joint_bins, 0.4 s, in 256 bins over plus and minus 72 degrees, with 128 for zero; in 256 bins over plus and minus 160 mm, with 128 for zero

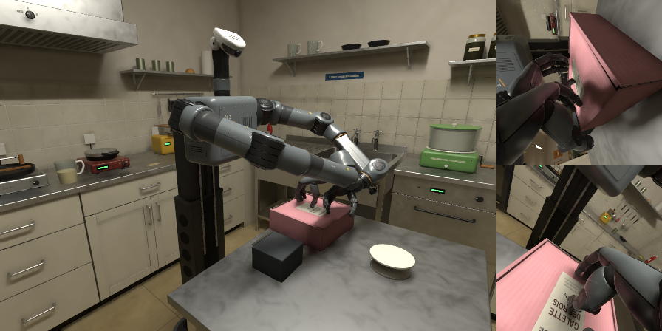R joints 76 15 -90 65 -53 82 67, 359 124 105, -12 3 -99, -97 21 12, 41, tips 17 18 124, 26 76 125, 6 76 125, -15 76 121. L joints 62 57 -92 72 -27 80 -9, 493 110 104, 11 -79 -61, 99 14 0, 60, tips 17 -9 123, 27 -85 125, 6 -85 124, -16 -85 121. Torso joints 770. Base. Camera 727 -779 512, -56 78 -26, 81 58 -1

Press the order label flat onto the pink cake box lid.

128 127 128 127 128 128 127 110 128 128 128 128 128 128 128 128 128 128 128 128 128 128 128 128 128 128 128 120 128 128 128 128 128 128 128 128 128 128 128 128 128 128 128 128
